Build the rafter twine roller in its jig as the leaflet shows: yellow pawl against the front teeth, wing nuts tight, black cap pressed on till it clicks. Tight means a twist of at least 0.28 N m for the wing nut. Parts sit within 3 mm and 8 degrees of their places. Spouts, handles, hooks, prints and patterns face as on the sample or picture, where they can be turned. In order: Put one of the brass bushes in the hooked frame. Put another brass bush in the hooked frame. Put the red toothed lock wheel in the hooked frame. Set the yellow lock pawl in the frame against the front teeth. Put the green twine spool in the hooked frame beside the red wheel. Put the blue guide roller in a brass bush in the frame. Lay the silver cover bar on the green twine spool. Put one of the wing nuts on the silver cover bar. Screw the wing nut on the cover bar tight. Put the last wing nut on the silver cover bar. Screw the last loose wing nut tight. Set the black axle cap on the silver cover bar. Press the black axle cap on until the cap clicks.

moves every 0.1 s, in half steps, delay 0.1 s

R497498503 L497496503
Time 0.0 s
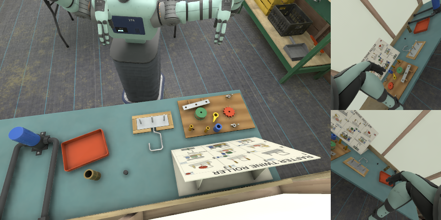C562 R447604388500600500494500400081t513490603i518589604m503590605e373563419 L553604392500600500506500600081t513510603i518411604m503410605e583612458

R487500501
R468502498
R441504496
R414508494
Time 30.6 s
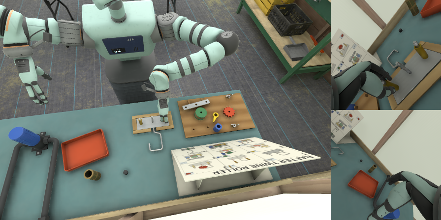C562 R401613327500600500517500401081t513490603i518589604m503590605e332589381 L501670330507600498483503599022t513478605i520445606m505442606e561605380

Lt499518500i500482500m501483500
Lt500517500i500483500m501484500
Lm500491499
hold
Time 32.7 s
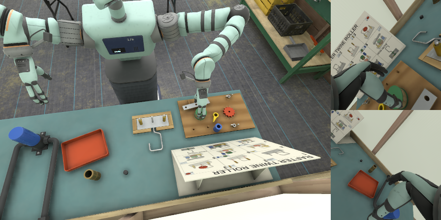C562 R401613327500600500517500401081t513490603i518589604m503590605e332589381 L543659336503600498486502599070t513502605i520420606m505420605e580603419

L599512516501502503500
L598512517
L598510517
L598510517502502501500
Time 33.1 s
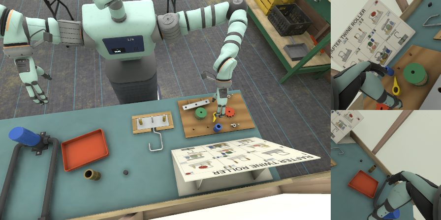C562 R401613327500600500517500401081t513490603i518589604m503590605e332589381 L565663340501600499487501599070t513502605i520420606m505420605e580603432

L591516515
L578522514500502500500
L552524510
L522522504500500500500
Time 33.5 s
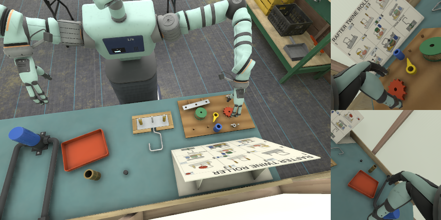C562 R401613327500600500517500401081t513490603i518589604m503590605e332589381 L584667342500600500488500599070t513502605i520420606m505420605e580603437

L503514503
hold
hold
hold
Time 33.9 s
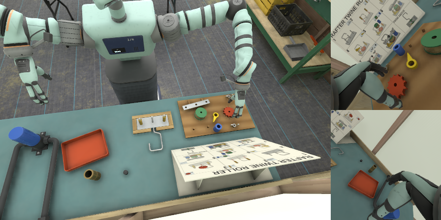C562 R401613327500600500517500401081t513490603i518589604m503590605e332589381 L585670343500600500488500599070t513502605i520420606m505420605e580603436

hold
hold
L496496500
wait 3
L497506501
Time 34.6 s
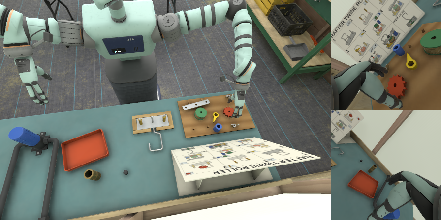C562 R401613327500600500517500401081t513490603i518589604m503590605e332589381 L585670343500600500488500599070t513502605i520420606m505420605e580603436

L497518501
L497522501
L497518501
L497512501
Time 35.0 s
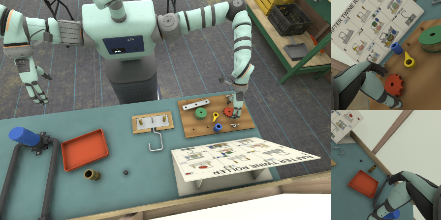C562 R401613327500600500517500401081t513490603i518589604m503590605e332589381 L585674342500600500488500599070t513502605i520420606m505420605e581604435

L497506501
hold
L499498502
hold
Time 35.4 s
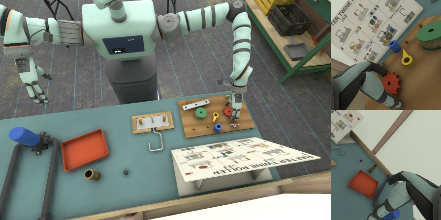C562 R401613327500600500517500401081t513490603i518589604m503590605e332589381 L585676342500600500488500599070t513502605i520420606m505420605e581604434

hold
Lt500499500i500501500m500503501
Lt500497500i500503500m500506501
Lm500505500
Lt500497500i500503500m500505500
Lt500497500i500503500m500505500
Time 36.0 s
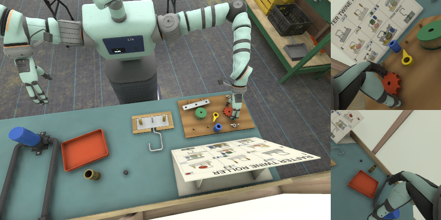C562 R401613327500600500517500401081t513490603i518589604m503590605e332589381 L585676342500600500488500599064t513500605i520422606m505425606e581604434

Li500503500m500505500
Lt499497500i500503500m500505500
Li500503500m500505500
Li500503500m500505500
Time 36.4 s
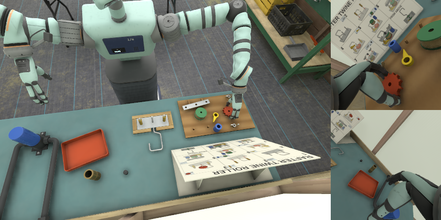C562 R401613327500600500517500401081t513490603i518589604m503590605e332589381 L585676342500600500488500599055t513496605i520426606m505431606e581604434

Lt500497500i500504500m500505500
Lm500506500
Li500504500m500506500
Lt500497500i500504500m500506500
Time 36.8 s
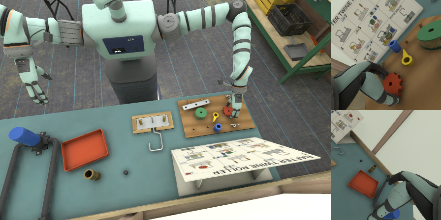C562 R401613327500600500517500401081t513490603i518589604m503590605e332589381 L585676342500600500488500599049t513494605i520430606m505436606e581604434

Lt500502500i500505500m500500499
Li500505499
Li500506500
Lt500502500i500505500
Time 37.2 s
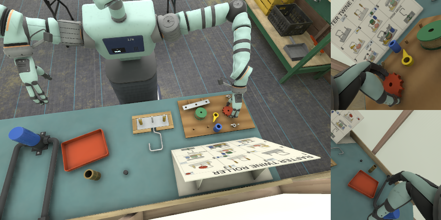C562 R401613327500600500517500401081t513490603i518589604m503590605e332589381 L585676342500600500488500599047t513496605i520435605m505437605e581604434

Li500505500
Lt500501500i500506500
Li500501500
Lt501494500i499502499m500502499
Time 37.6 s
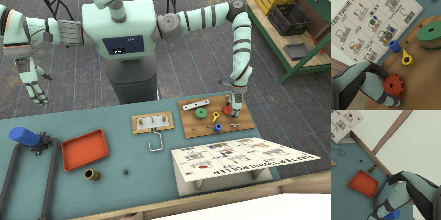C562 R401613327500600500517500401081t513490603i518589604m503590605e332589381 L585676342500600500488500599048t512499605i520440606m505437605e581604434

Lt501488500i499504498m500505499
L499492502t501485500i499507498m500506499
L499476502t501488500
L496458500t501487499i499510498m500505499
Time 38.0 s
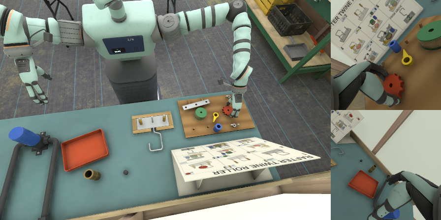C562 R401613327500600500517500401081t513490603i518589604m503590605e332589381 L585675342500600500488500599043t513496605i520439605m505440604e581604435

L477440499
L455432495500502500500t500487499m500505499
L426448490t500486500
L402472487500502500500
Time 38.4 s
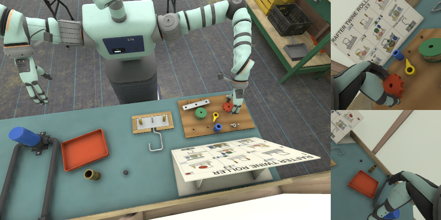C562 R401613328500600500517500401081t513490603i518589604m503590605e332589381 L580665342500600500489500599043t512496604i520440605m505441604e580602436

L392484485
L390484484500504500500
L392484485
L392484485
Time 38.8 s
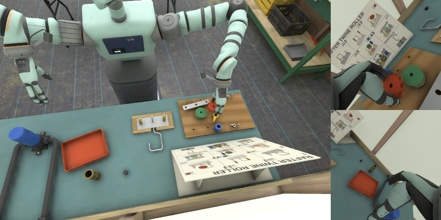C562 R401613327500600500517500401081t513490603i518589604m503590605e332589381 L557660338501600500490500600043t512496605i520440605m505441604e580603430

L392484485499502502500
L392484485499504502500e488498422
L392486485
L392484485500502500500t502486500i499509499
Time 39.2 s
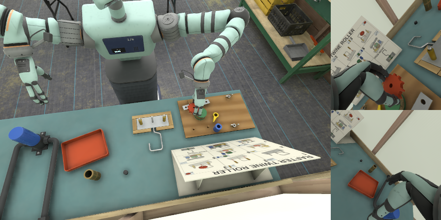C562 R401613327500600500517500401081t513490603i518589604m503590605e332589381 L534658335500600500492500600043t512496605i520440605m505441604e579604416

L391486487502504501500
L391484487499504502500
L392484485
L396486487499502502500
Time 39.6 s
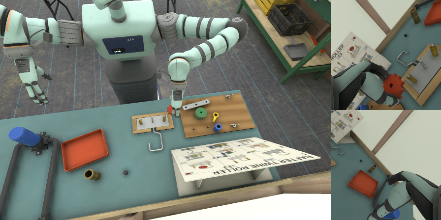C562 R401613327500600500517500401081t513490603i518589604m503590605e332589381 L510655331500600500494500600043t512496605i520440606m505441605e572603395

L407500489
L426514490500502500500
L461520495
L488520502
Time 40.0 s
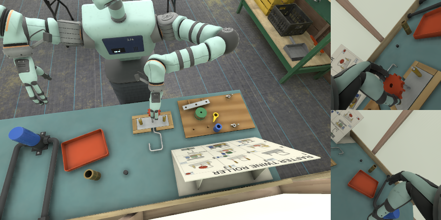C562 R401613327500600500517500401081t513490603i518589604m503590605e332589381 L490655328500600500495500600043t512496605i520440606m505441605e558602378

L500512504
hold
hold
hold
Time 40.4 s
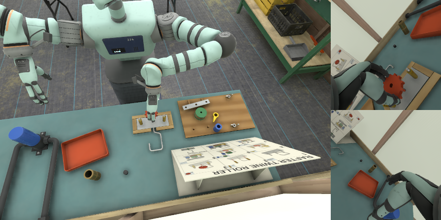C562 R401613327500600500517500401081t513490603i518589604m503590605e332589381 L488659328500600500496500600043t513496605i520440606m505441605e557604377

hold
hold
L503498503
hold
hold
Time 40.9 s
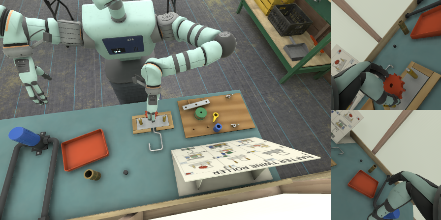C562 R401613327500600500517500401081t513490603i518589604m503590605e332589381 L488659328500600500496500600043t513496605i520440606m505441605e558604377

hold
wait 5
L503504493
L505512487
L504514491
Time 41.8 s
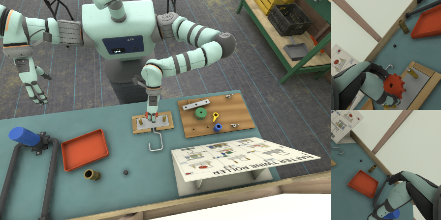C562 R401613327500600500517500401081t513490603i518589604m503590605e332589381 L489660327500600500496500600043t513496605i520440606m505441605e557604377

L501514498e496508494
L501522503e498510495
L501534503
L501546503
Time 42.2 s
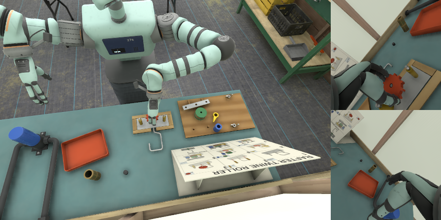C562 R401613327500600500517500401081t513490603i518589604m503590605e332589381 L489666326500600500496500600043t513496605i520440606m505441605e557608375

L501554503
L501544503
L501528503
L501512503
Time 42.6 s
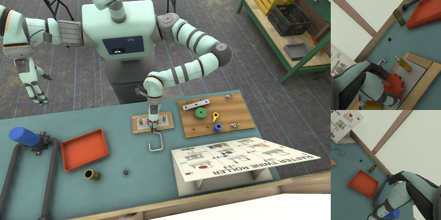C562 R401613327500600500517500401081t513490603i518589604m503590605e332589381 L489676326500600500496500600043t513496605i520440606m505441605e557613374

hold
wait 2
Lt501489500i499507499
L499498502t500496500i500502500m500501500
Lt500501500i500499500m500499500
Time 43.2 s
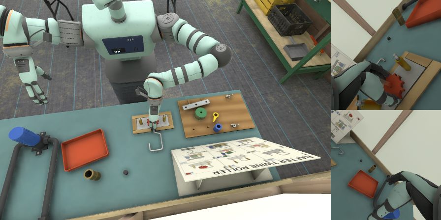C562 R401613327500600500517500401081t513490603i518589604m503590605e332589381 L489676326500600500496500600043t513497605i520440606m505441605e557614374

Lt500501500i500499500m500498500
Lt500501500i500498500m500498500
L501496503t500502500i500497500m500497500
Lt500506500i500493499m500492500
Lt500511499i500485499m500483500
Lt500508499i500486499
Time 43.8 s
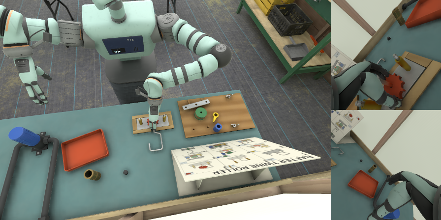C562 R401613327500600500517500401081t513490603i518589604m503590605e332589381 L489676326500600500496500600061t512504605i521431605m505431605e557614373

Lt500502500m500491500
Lt500497500
Lt500495500
L501494503t500495500
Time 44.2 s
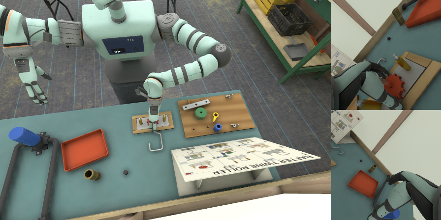C562 R401613327500600500517500401081t513490603i518589604m503590605e332589381 L489676326500600500496500600070t512504604i521422605m505423605e557614374

L501476503t500496500
L499456502t500496500
L499434502
L504418501500498500500t500499500
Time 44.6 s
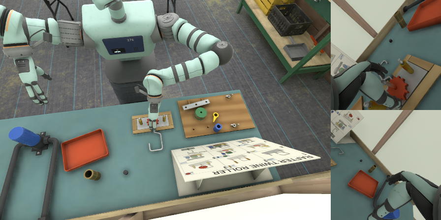C562 R401613327500600500517500401081t513490603i518589604m503590605e332589381 L489670326500600500496500600065t513500604i521422605m505423605e557611374

L516414504500492500500
L534422507500484500500
L565456511500470500500
L593490515500456500500
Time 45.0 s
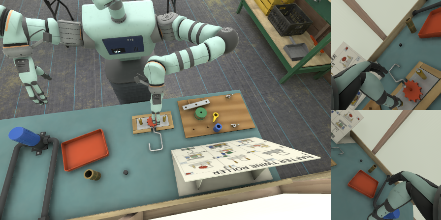C562 R401613327500600500517500401081t513490603i518589604m503590605e332589381 L497653327500600500483500598065t513499604i521422605m505423605e561600382

L607506517500448500500
L607510517501446498500
L607510517501448498500
L607510517501448498500
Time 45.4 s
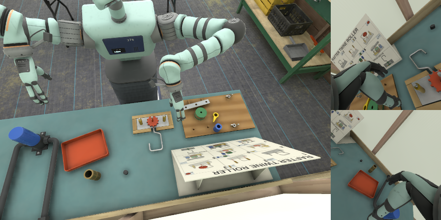C562 R401613327500600500517500401081t513490603i518589604m503590605e332589381 L517655329500600500451500587065t513499604i521422605m505423605e567599390

L608510515501446498500
L608510515501446498500
L609510517501448498500
L609512517501448498500
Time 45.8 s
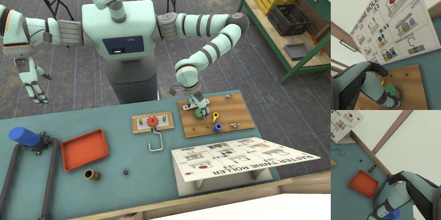C562 R401613327500600500517500401081t513490603i518589604m503590605e332589381 L541657333499600500421500561065t513499604i521422605m505423605e573599400

L607512517499446497500
L604514515499448497500e508502518
L579532512501462498500
L548548508501476498500
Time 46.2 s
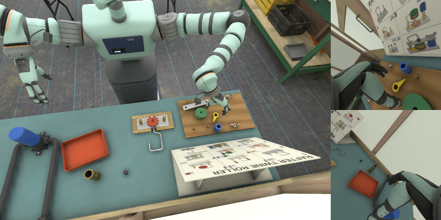C562 R401613327500600500517500401081t513490603i518589604m503590605e332589381 L563661336500600500404500527065t513499604i521422605m505423605e576600406

L522544504
L506528502
L501512503
hold
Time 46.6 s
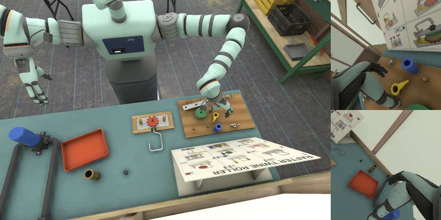C562 R401613327500600500517500401081t513490603i518589604m503590605e332589381 L567670336500600500402500520065t513499604i521422605m505423605e576603406

hold
hold
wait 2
L497498501
hold
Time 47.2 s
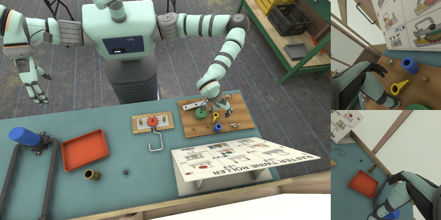C562 R401613327500600500517500401081t513490603i518589604m503590605e332589381 L567670336500600500402500521065t513499604i521422605m505423605e576603405

L497496501500498500500
hold
hold
hold
L495508507t500494500i499508500m500506500
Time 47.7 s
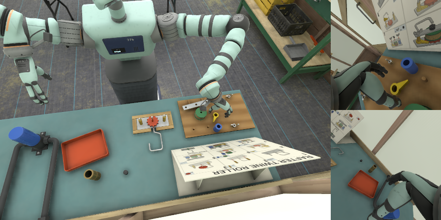C562 R401613327500600500517500401081t513490603i518589604m503590605e332589381 L567670336500600500402500520065t513499604i521422605m505423605e576603405

L494518509t500488500i499513500m500511500
L495520507t500498500i500502500m500501500
L499518504t500493500i500503500m500503500
L499514502t500497500i500504500m500504500
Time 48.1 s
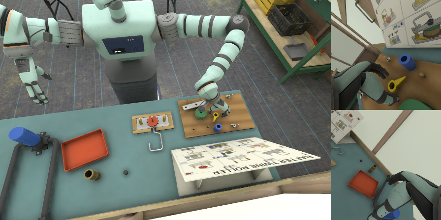C562 R401613327500600500517500401081t513490603i518589604m503590605e332589381 L566674337500600500402500520052t513493605i520429605m505428605e576605404

L499510502t500496500m500505500
Lt500501500i500500501m500502500
Lt500494500i500502500m500502500
Lt500499500i500501500
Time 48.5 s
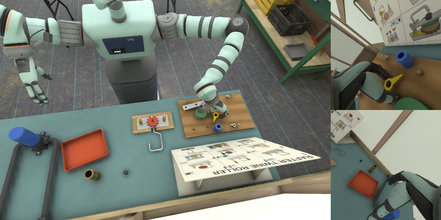C562 R401613327500600500517500401081t513490603i518589604m503590605e332589381 L566676337500600500402500520044t513489605i520433605m505433605e576606404

Lt500497500i500502500
Li500502500m500502500
Lt500496500i500505500m500505500
Lt500495500i500505500
Li500505500m500505500
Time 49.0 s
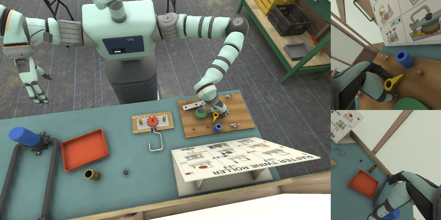C562 R401613327500600500517500401081t513490603i518589604m503590605e332589381 L566676337500600500402500520035t513485605i520438605m505437605e576606404

Lt500496500i500505500m500505500
Lt500496500i500505500m500505500
Lt500496500i500505500m500505500
Lt500495500i500505500m500505500
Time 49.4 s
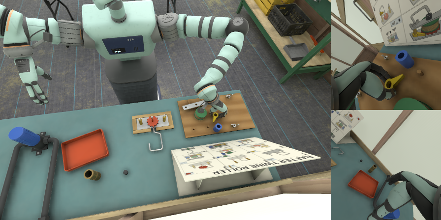C562 R401613327500600500517500401081t513490603i518589604m503590605e332589381 L566676337500600500402500520025t513480605i520444605m505443605e576606404

Lt500498500i500501500m500501500
Lt500492498i500503499m500502499
Lt501487496i499505498m500504498
Lt501486496i499506498m500506498
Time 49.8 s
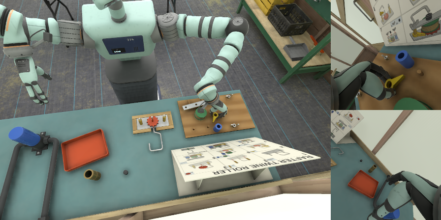C562 R401613327500600500517500401081t513490603i518589604m503590605e332589381 L566676337500600500402500520022t513479605i520445606m505444605e576606404

L499494502t501486496i499508498m500507497
L499480502
L499460502
L495438502500502500500
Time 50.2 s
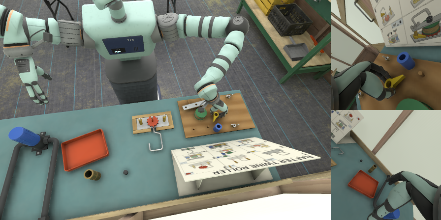C562 R401613327500600500517500401081t513490603i518589604m503590605e332589381 L566674337500600500402500520021t513478604i521445605m506444605e576605404

L485424500500510500500
L458436498500530500500
L431460494500550500500
L419478492500560500500
